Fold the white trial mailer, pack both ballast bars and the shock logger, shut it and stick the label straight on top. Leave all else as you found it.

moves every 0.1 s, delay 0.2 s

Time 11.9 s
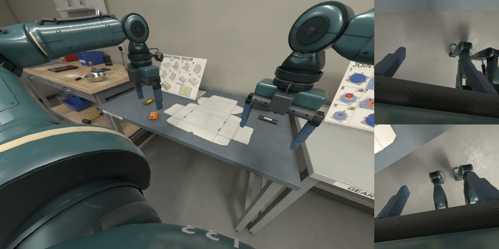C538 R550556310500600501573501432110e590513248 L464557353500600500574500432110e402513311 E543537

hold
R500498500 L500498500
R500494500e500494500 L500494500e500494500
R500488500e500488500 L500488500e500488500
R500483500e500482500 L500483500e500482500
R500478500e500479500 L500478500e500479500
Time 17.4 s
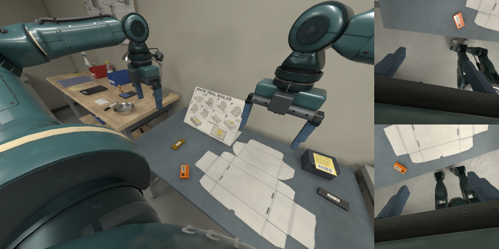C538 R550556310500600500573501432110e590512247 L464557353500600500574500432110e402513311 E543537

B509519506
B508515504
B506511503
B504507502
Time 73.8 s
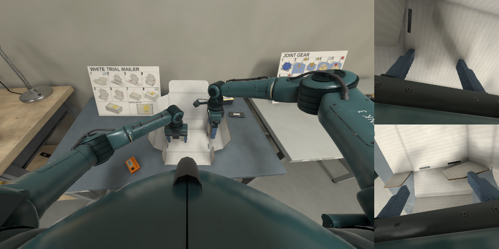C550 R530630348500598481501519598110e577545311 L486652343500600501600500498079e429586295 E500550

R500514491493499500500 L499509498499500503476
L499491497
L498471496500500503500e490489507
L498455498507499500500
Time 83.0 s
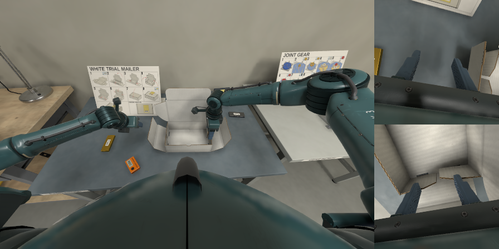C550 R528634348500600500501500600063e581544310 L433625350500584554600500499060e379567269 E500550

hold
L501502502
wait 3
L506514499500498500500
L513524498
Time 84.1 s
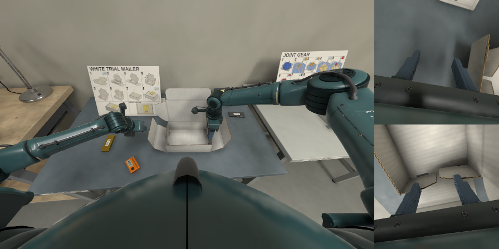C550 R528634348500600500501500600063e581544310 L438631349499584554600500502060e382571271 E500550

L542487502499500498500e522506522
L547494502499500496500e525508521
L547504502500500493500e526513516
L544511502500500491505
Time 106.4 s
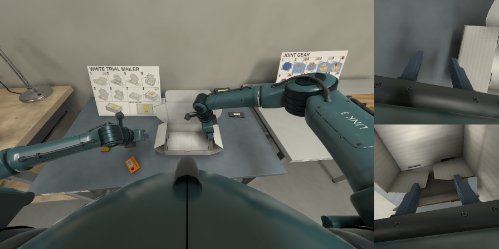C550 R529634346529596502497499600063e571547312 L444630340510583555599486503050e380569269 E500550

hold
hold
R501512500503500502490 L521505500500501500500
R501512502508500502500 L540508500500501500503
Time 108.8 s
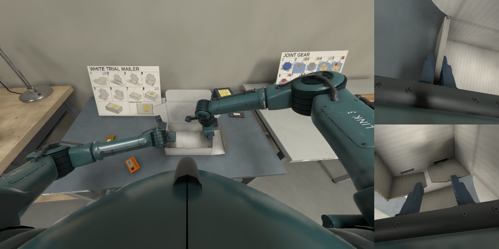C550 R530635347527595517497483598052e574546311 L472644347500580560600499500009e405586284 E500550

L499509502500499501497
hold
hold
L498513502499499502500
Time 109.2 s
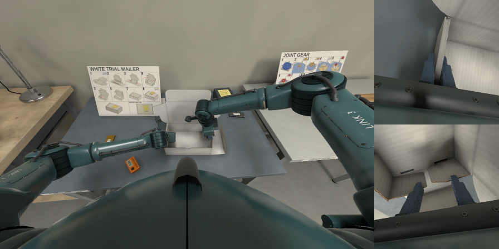C550 R530635348526595517497483598052e574546311 L472644347500579562600499500008e404585284 E500550

L497516502499499505500
R500510499499500501500 L496519502499499508500
L494522502499498511507
L493525502499498513500
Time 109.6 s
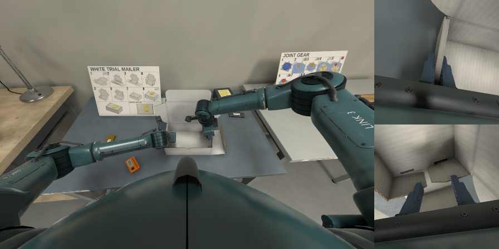C550 R530635348526595518497482598052e574547312 L472644348499578562600502500009e405585285 E500550

L492526501498498514500
L491528501498497513500
L491529501498497512500
hold
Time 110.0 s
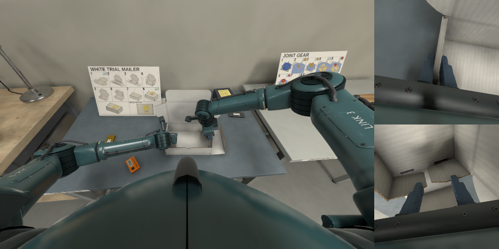C550 R530635348527595518497482598052e574547312 L472644348492577563599511499013e407586286 E500550

hold
hold
L493517503500497505506
L493516503
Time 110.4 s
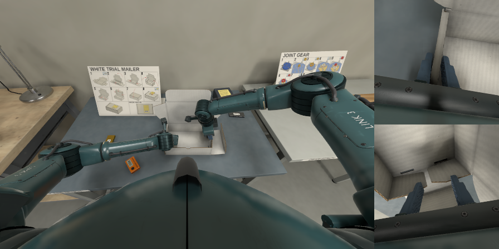C550 R529635348526595518497482598052e574547312 L471647347488578562599517499018e410587287 E500550

L496510504501498500500
L498504504502498496500
L499497505503498492500
L501491505503499489500
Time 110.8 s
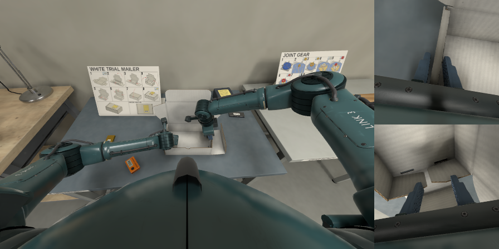C550 R529635347527595517497483598052e574546311 L471647346487579559599516500024e410587286 E500550

L501492504502500492497
Le495496500
hold
hold
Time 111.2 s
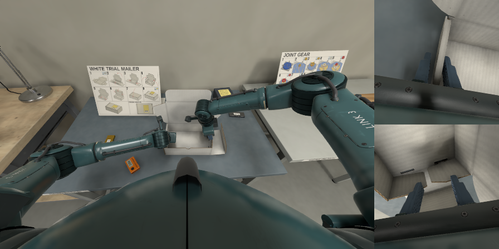C550 R530635347527595517497483598052e574546311 L471645347495579561600505501021e406586284 E500550

hold
hold
R501496497494500504508 L501503500500500497493
R501483495488500508500e514490497 L502506500500500495487
R502476494489500513500 L501506500500500496500
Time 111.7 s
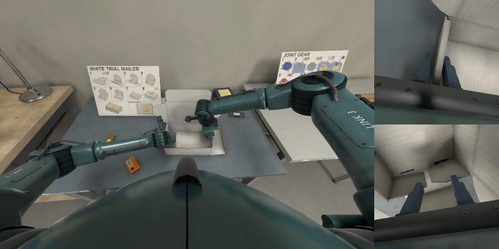C550 R529634346525596514497486599053e575546311 L471645347497579561600504501016e406585284 E500550

R501477492493501516500 L499505500
R504480493496504515500 L499505500500500500500
R507482497499508512500
R510486501502513507500
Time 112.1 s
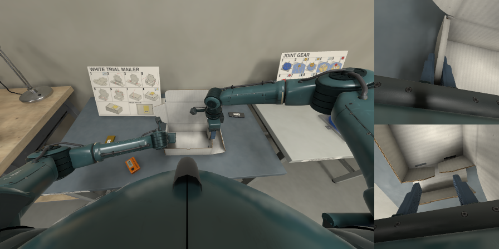C550 R530625343506600502501498600060e587542307 L472646347500579562600500501009e405586283 E500550

R512488503504517504500
R514488505505518502500
R516488506505518501500e514490492 Le501501500
R518490506505518501500
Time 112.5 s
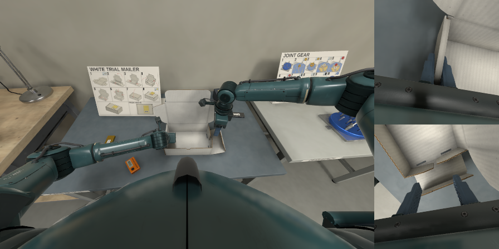C550 R534620343499600506520494598060e594541304 L472646347500579562600499501009e405586283 E500550

R520492505505518501495
R518495504505518502500
R516498504506517504500
R515500504507517505500
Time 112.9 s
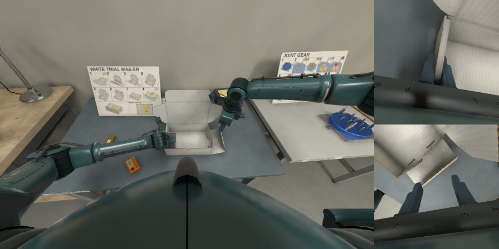C550 R542616345499599514545488589055e600538300 L472646347500579562600499501009e405586283 E500550

R515502503507517505500
R516503502507517505500
R518504502507517505500
R519504502507516505500e515502486
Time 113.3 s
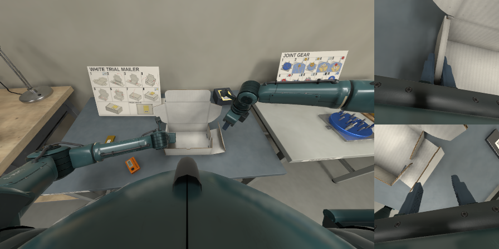C550 R549616347497597524566484573055e607538294 L472646347500579562600499501009e405586283 E500550

R519504503507516505500e513500487
R517503503507517505500e512504487 Le501502500
R515503502507517505495e512506486
R513504502507517505500
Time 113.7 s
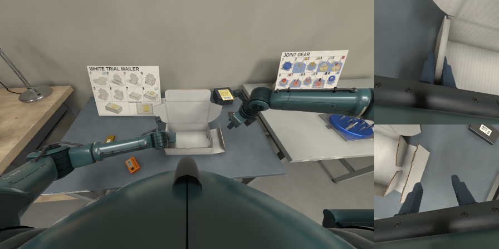C550 R557616348497593536585483550055e615539287 L472645347500579562600499501009e405586283 E500550

R511506502507516506500
R510510502505515509500
R508514501504514511500
R505517501504513512500
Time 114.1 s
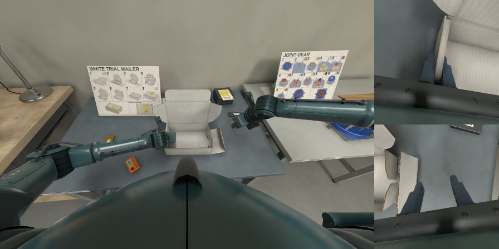C550 R562619348498589545595488527050e619543282 L472646347500579562600499501009e405586283 E500550

R502518500505513513500
R500518500505514513500
R497519501504513512500
R493531501503508509500
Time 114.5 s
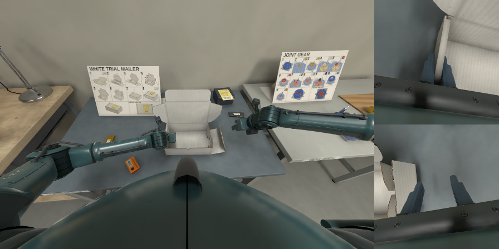C550 R564626348492585551600505508050e621548278 L472646347500579562600499501009e405586283 E500550

R489540500501503505500e489522509
R491531498500500502500e490515509
hold
hold
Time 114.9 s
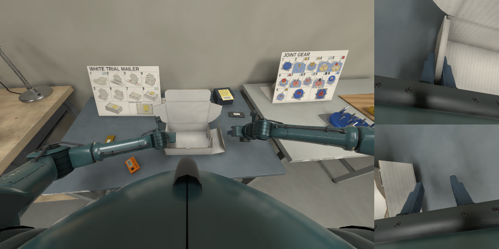C550 R560639348488583554599514501050e618556279 L472646347500579562600499501009e405586283 E500550

hold
R500500501
hold
R500501502
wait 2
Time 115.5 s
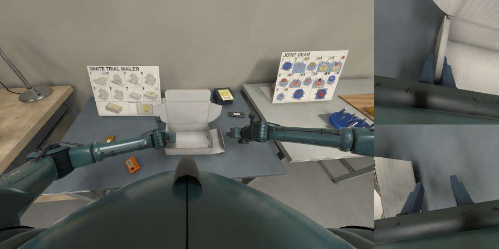C550 R560639348488583554599514501050e618556280 L472646347500579562600499501009e405586283 E500550

hold
R486499503
R473497505500499500500
R471492504
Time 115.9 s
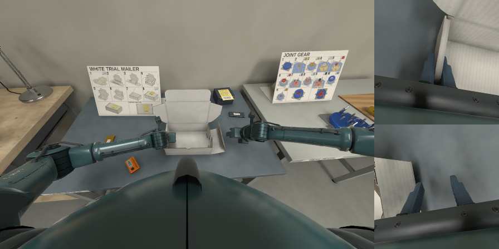C550 R560639349488583554599514501050e618556280 L472646347500579562600499501009e405586283 E500550

R477488502
R478485501
R476487501500500500503e489498513
R473493500500500501500e486500515
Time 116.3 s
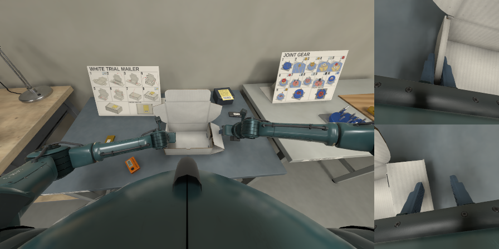C550 R549635350487583554599514502050e614558285 L472646347500579562600500501009e405586284 E500550

R469498500500500502507
R467501500500500502500
R468502500500500502504
R473503500500500503500
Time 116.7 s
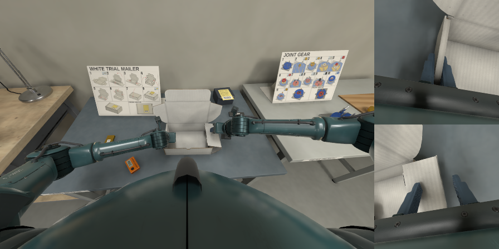C550 R537632350486583554599516502058e608558290 L472645347500579562600500501009e405586284 E500550

R477507500499500503496
R484512500499499503500
R489518500499499503488e492508503
R495513501500500500500
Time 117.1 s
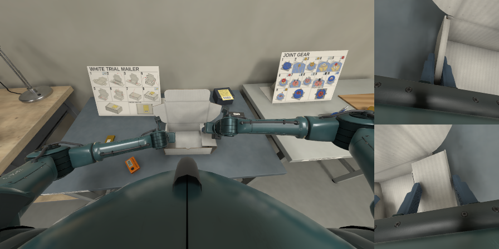C550 R527633349484583554598518501058e602561295 L471645348499579562600500502009e405586284 E500550

R496512500500500497492
R499514500500500493500
R501514500500500490487
R503513502502500489500
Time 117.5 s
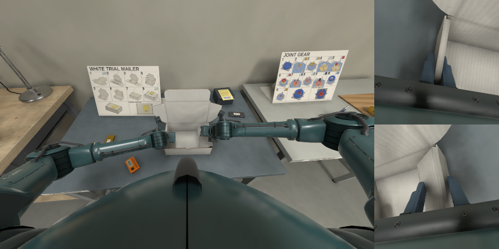C550 R525640350487583554599514502042e597565297 L471645347499579562600500502009e405586284 E500550

R503512503504499490490
R505509504504499494486
R506506504504500498484
R504504503504500500500
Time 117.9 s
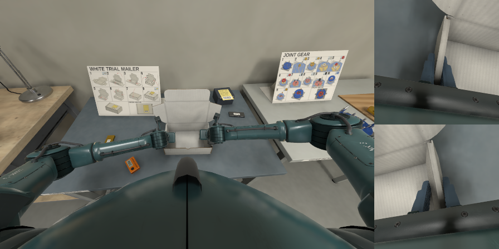C550 R527643350499582557600500502020e593567299 L471645348499579562600500502009e405586284 E500550

R502504502503500500500
R502507502
R502509501501501500497
hold
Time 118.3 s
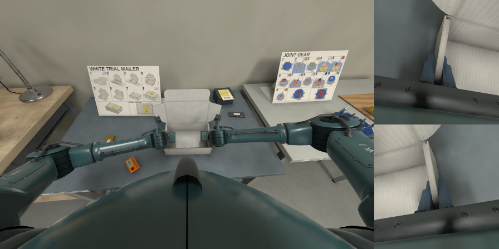C550 R528644351498579561600500503009e593568298 L471645348499579562600500502009e405586284 E500550

R502509501
hold
hold
R503513501500500498500
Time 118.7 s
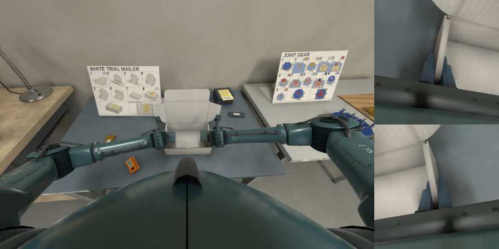C550 R528644351499579562600500502008e593568298 L471645348499579562600500502009e405586284 E500550

R504517501500500496500e491504503
R505520501500501493500e487506504
R507522501499501490507
R508524501499502488500
R508522503500502487500
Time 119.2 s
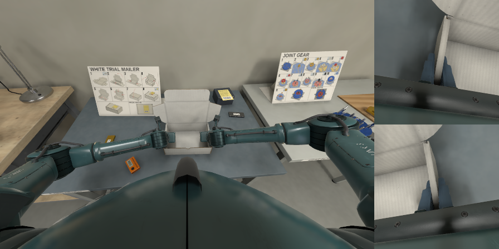C550 R528644352501578563600496503010e591568299 L471646348499579562600500502009e405586284 E500550

R507516503501501490500
R507517503501502491500
hold
R506517503
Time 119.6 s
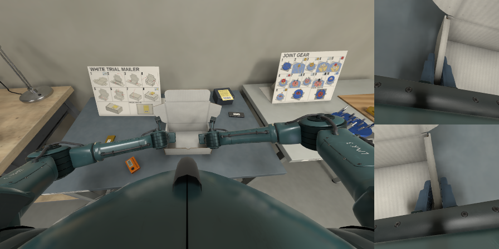C550 R530647351510579561599484505017e587569301 L472646348499579562600500502009e405586284 E500550

hold
hold
R506517503502503496508 L500505499500500500509
R506514503502503496516 L500505499500499500517
R505505503502502498500 L500502499
